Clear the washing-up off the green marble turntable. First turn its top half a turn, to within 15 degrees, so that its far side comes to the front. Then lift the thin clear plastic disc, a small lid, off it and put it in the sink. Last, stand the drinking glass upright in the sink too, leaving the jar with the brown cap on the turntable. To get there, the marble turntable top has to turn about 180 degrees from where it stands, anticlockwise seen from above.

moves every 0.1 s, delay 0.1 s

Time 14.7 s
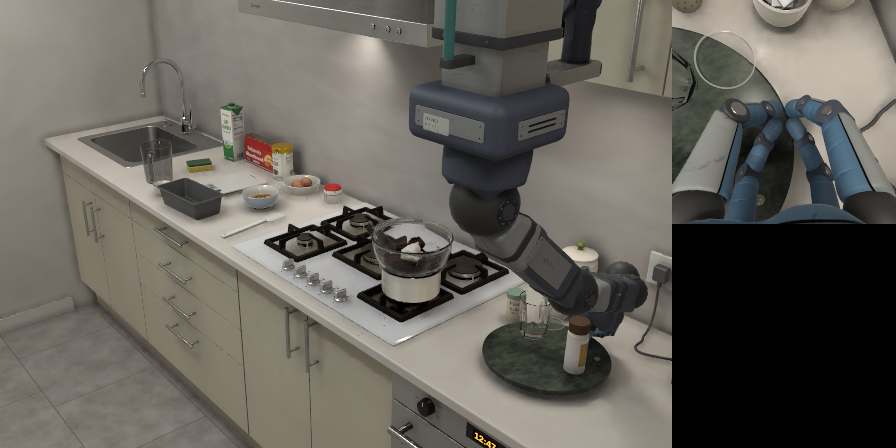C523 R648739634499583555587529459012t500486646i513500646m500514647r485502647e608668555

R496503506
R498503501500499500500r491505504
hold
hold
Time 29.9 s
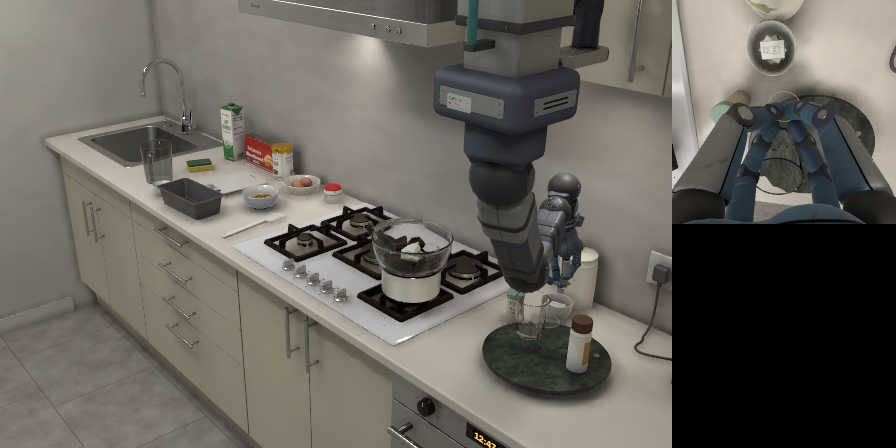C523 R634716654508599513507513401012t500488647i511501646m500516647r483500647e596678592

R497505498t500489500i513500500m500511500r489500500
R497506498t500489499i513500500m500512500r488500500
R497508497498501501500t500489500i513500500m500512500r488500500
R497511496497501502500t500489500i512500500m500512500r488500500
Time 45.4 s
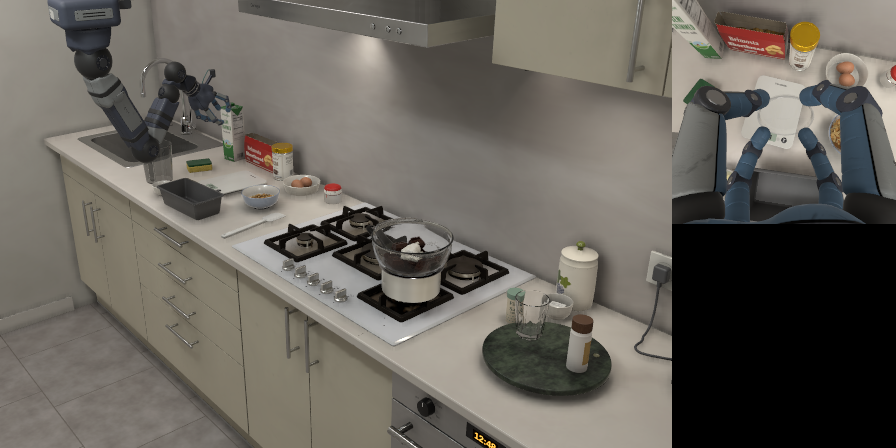C523 R393676903545571555522550416049t500469646i533499646m500535646r467500646e338688844

B499576496
B499575496
B499574496
B500573497
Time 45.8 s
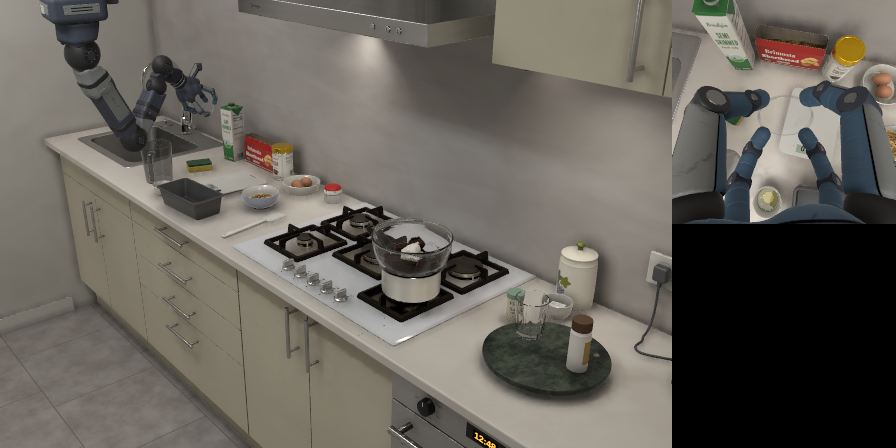C523 R377676930545571554521550416049t500469646i532500646m500535646r467500646e322688872

B500572497
B499571496
B499570496
B499568497
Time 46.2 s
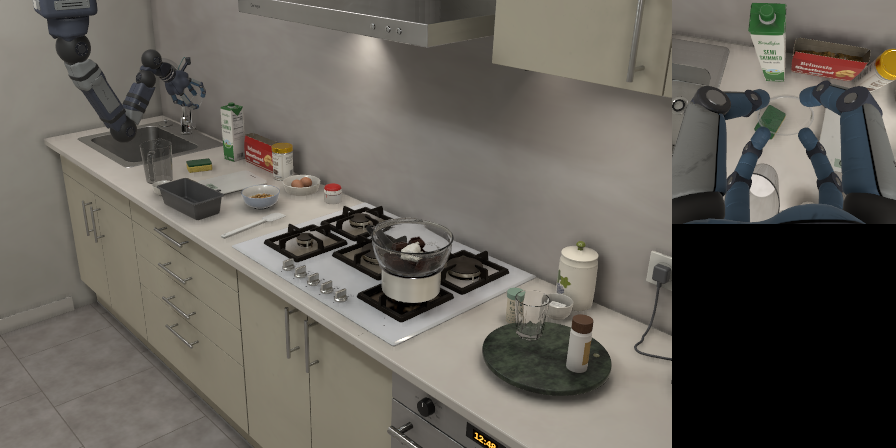C523 R364676954546571554521550416049t500469646i532500646m500535646r467500646e310688892

B500566497
B500564497
B499562497
B499560497
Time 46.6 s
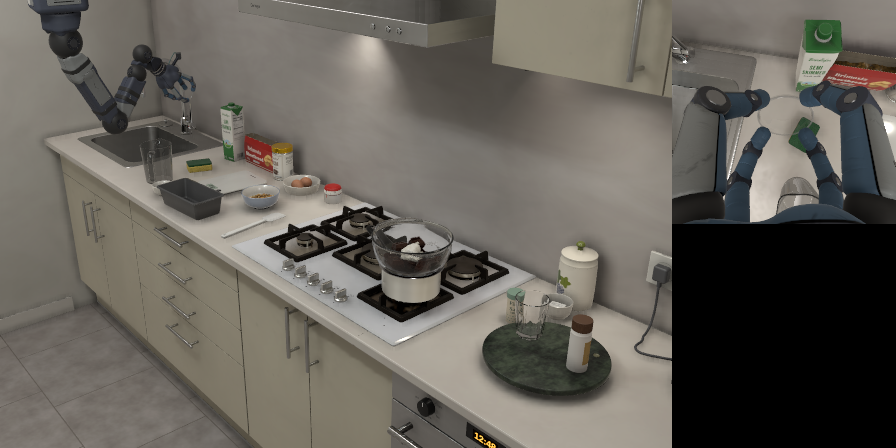C523 R351676978546571553520550416049t500469646i532500646m500535646r467500646e297688917

Rm499494498 B500558497
B500556497
B499553497
B499550498
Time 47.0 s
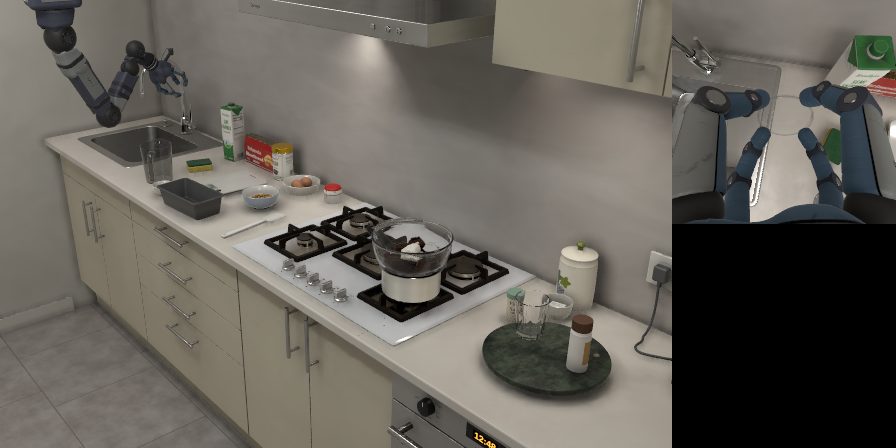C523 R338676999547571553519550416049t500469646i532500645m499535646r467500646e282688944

Rm501494498 B500547498
B500544498
B499542498
B499539498
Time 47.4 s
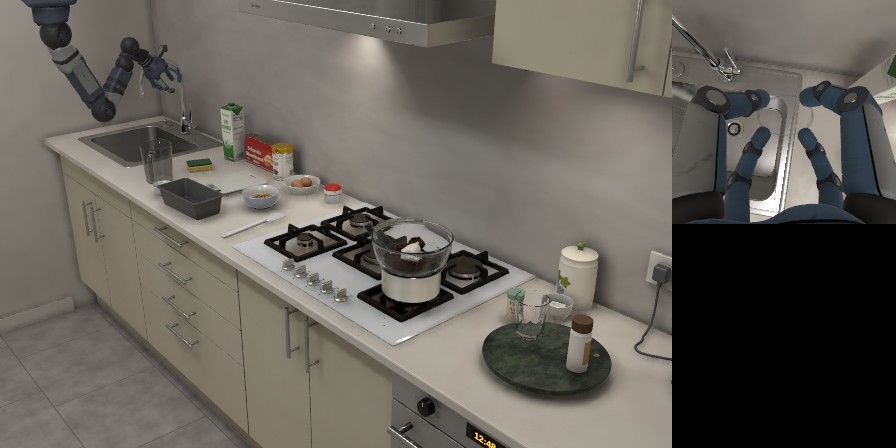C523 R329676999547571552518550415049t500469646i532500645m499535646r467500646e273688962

B500535498
B500532498
B500529499
B500525499
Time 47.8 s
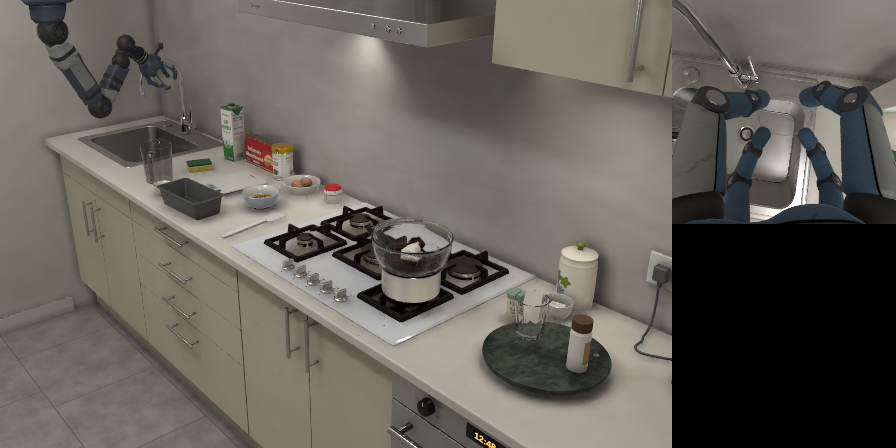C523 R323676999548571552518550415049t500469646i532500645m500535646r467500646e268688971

B500522499
B499519499
B499515499
B500511499
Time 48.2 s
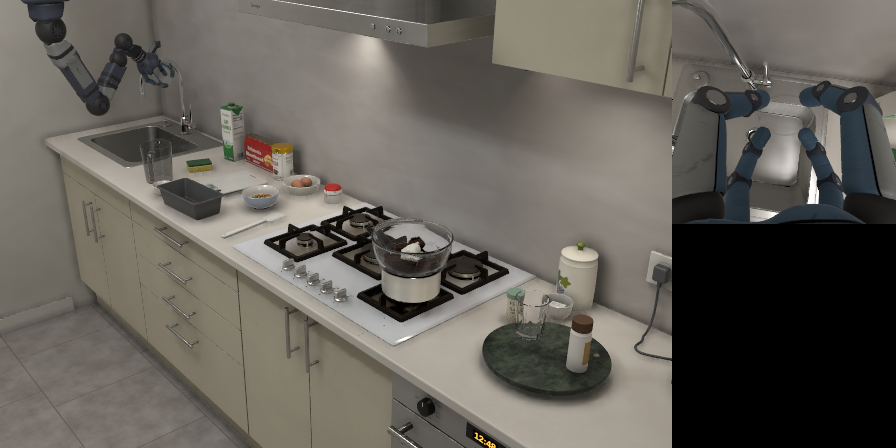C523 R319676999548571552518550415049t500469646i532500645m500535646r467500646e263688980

B500508500
hold
hold
Ri495501499m499494499
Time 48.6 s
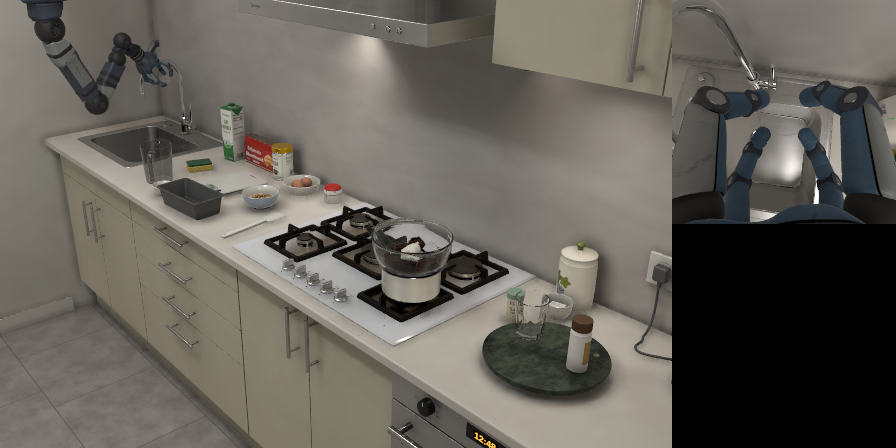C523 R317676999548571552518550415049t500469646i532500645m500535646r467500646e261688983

Rm499494498r506499498
hold
Rt500504499i495500499m501495499r505500499
hold
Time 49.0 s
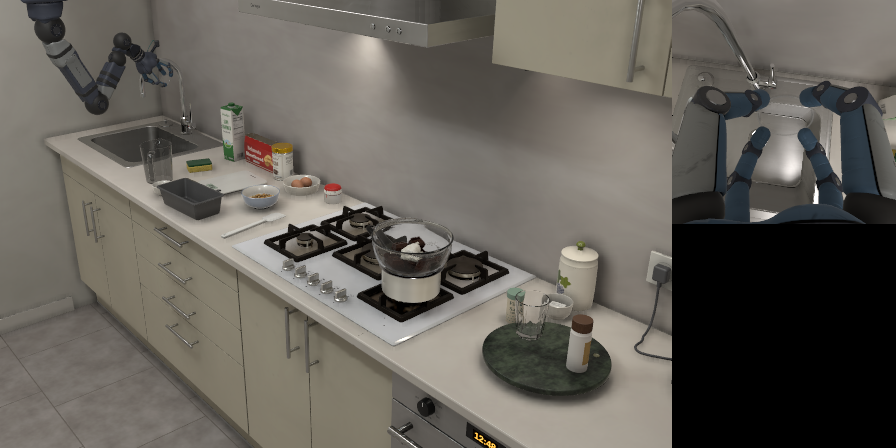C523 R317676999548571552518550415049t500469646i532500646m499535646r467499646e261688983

hold
R500505499499500501500t500503499m501494498r506500498
R499513499497500503500
R498523498495500505500
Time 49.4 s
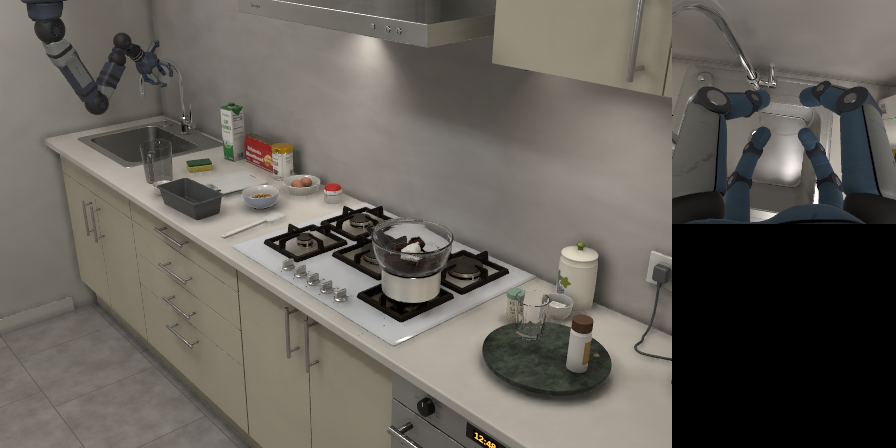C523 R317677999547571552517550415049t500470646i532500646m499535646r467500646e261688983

R497532497493500506500
R496542495491500508500
R495548494489500509500i495501498m499494498r505499498
R493550493489500510500
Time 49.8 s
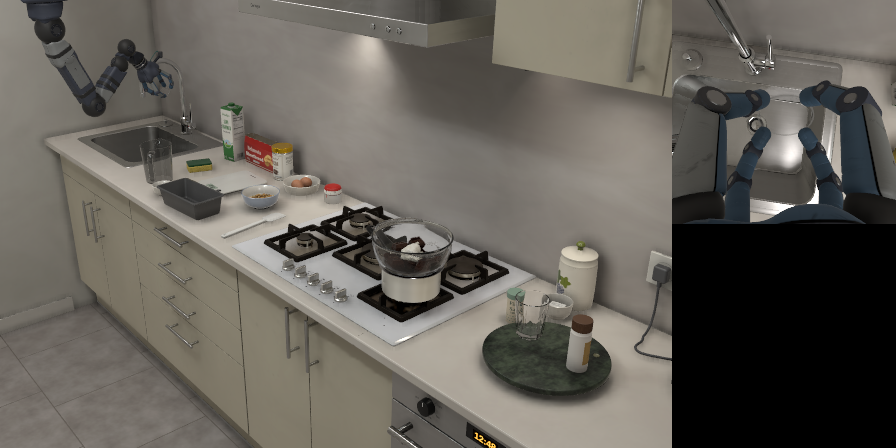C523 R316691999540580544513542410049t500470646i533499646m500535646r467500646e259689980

R491550492489499510500
R490549491490499509500
R489549491490499509500
R487549491490499509500
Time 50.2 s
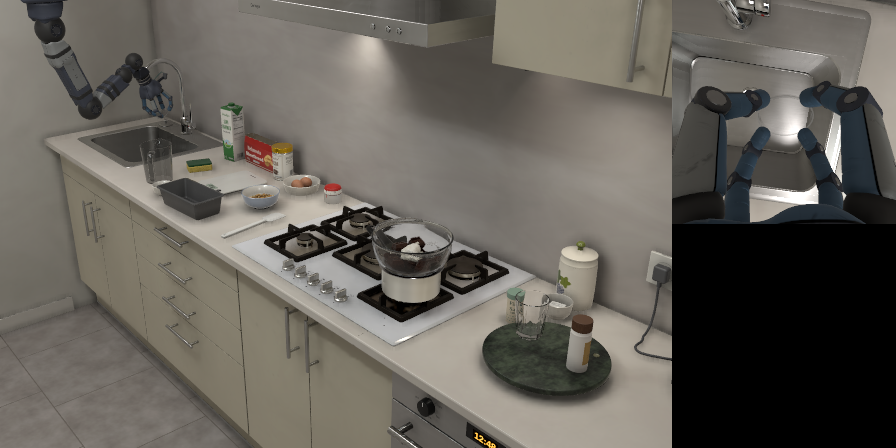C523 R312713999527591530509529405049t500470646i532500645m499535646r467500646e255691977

R486548492491499508500
R485548491491499508500
R485548491491498508500
R485548492492498507500
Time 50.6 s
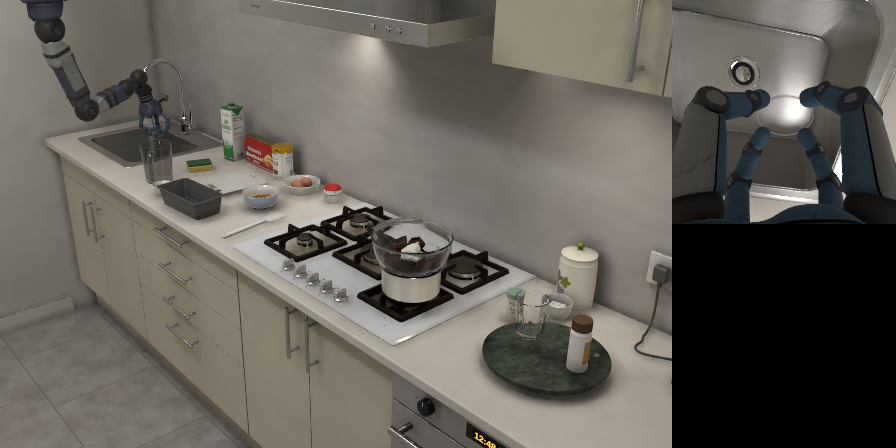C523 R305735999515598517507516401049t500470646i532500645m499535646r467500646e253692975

R484548492492498507500
R483547492492498507500
R484547493493499506500
R484547493493499505500
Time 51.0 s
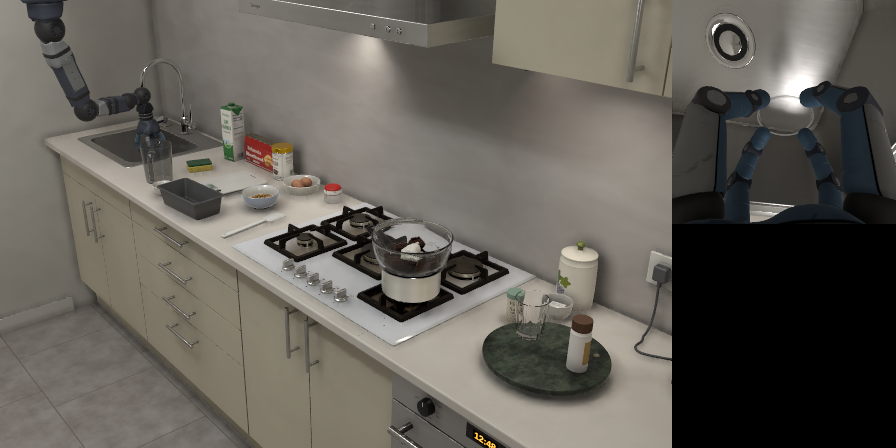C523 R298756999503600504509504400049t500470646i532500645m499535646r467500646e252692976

R486546494493498505500i496501499
R489543495495499505500
R492538496496499504500
R495531496
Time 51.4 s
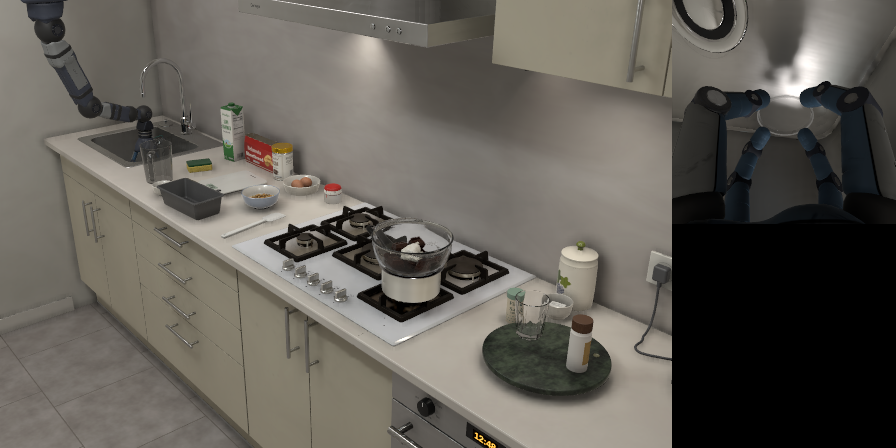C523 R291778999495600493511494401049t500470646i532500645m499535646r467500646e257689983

R498524499499500501500
R499518498
R500511500
R499507499
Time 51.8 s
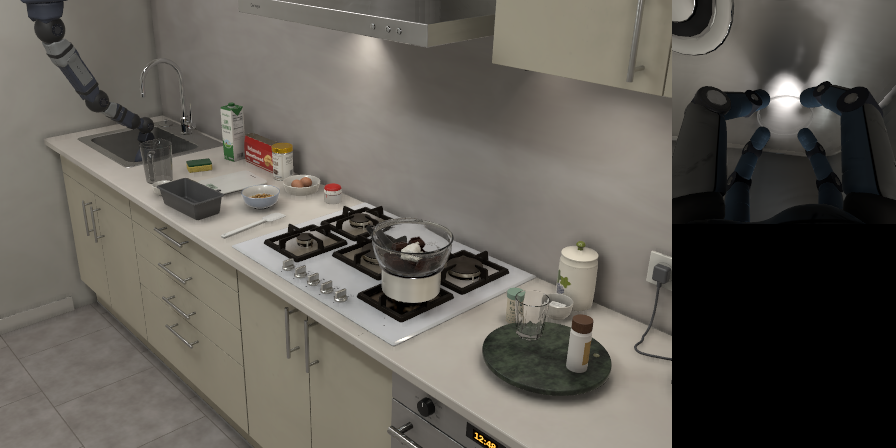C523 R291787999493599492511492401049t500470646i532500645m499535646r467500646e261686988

R500504500
hold
hold
hold
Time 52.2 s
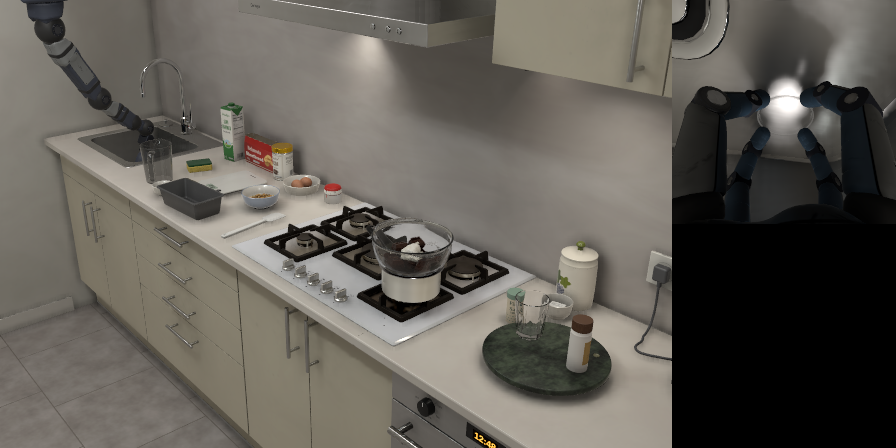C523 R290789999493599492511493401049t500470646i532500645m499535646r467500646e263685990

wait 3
Rt500502499i497501499m500495498r504499499
Rt500501500i499500500m500498500r501500500
R500499500t500499500i501500500m500501500r499500500
hold
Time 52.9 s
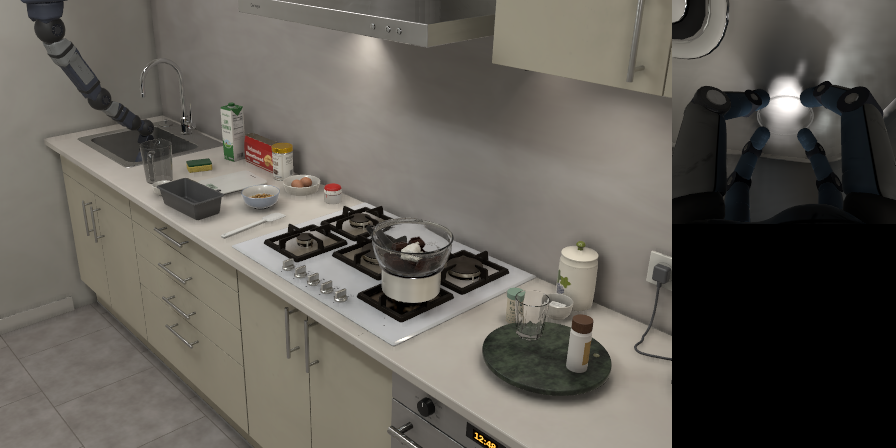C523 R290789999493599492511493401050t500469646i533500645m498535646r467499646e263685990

R500500500t500499500i501500500m500501500r499500500
Rt500499500i501500500m500502500r498500500
Rt500494500i504500500m501504500r496500500
Rt500491501i508500501m501508501r492500501
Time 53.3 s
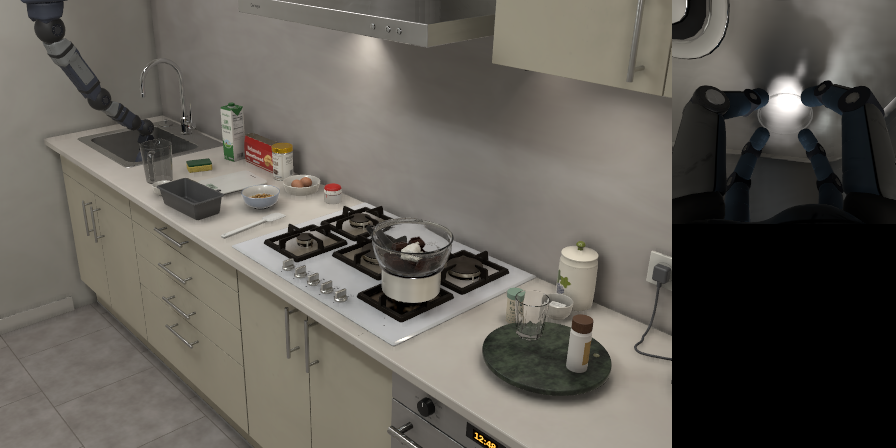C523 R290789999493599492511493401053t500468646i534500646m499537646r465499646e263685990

Rt500488501i512500501m501510501r489500501
Rt500488500i513500500m501512500r487500500
Rt500488500i513500500m501512500r487501500
Rt500488500i513500500m500512500r487501500
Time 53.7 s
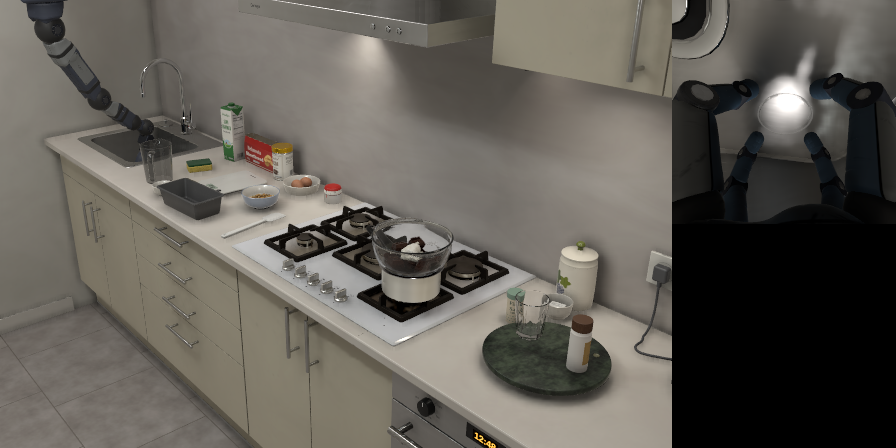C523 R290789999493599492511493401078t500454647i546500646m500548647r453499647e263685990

Rt500490500i511500500m500510500r490500500
Rm500506500r494500500
Rm500502500r498500500
Ri503499501
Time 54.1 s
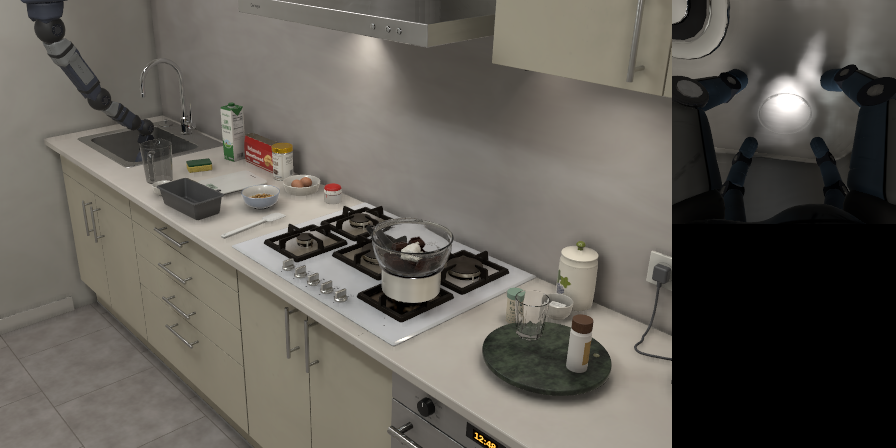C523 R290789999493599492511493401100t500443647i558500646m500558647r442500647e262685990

Ri503499501
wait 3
R500500500
R500497500i503499500
R500492500
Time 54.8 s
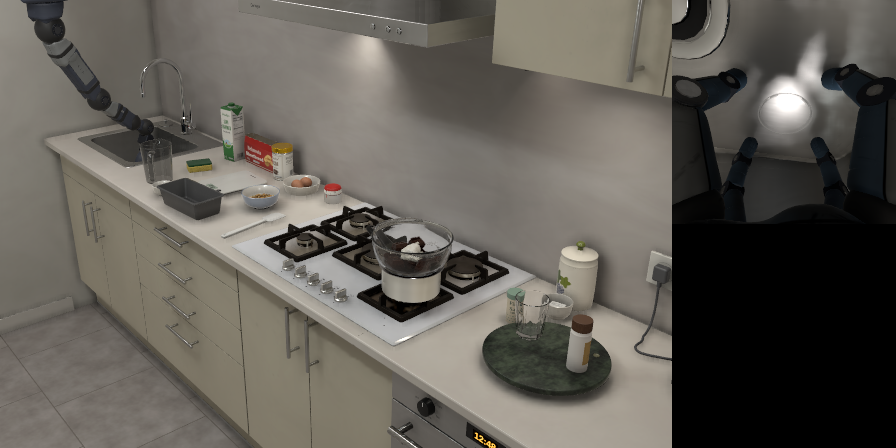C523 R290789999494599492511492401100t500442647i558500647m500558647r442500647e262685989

R501484500500500500500i500500499
R503477501501500499500i498501500
R506468502502501499500
R509461502503501498500
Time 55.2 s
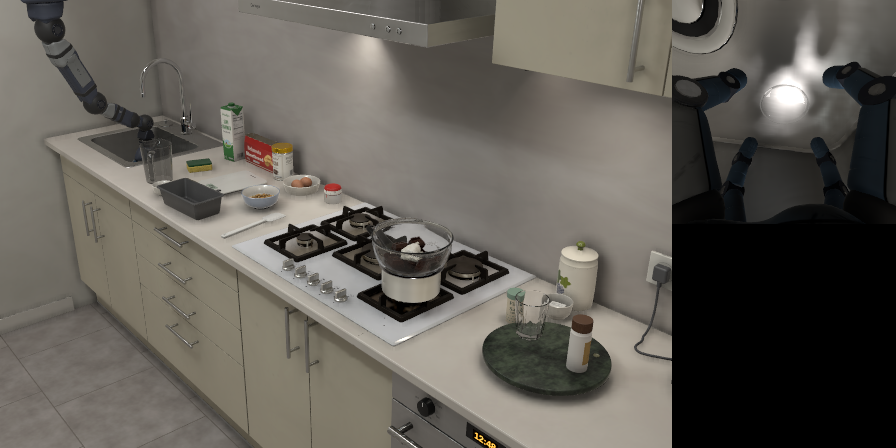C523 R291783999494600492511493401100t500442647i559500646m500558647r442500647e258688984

R514456504504501496500
R516453504506502495500
R518452505507503494500
R519452504507503494500
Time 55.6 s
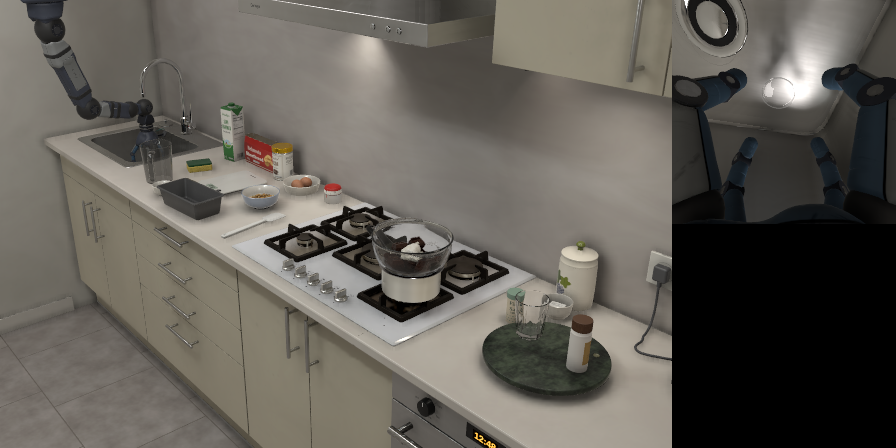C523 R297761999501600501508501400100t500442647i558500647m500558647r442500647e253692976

R520451505507503493500
R519451506508503493500
R518452505508503492500
R518452505509503492500
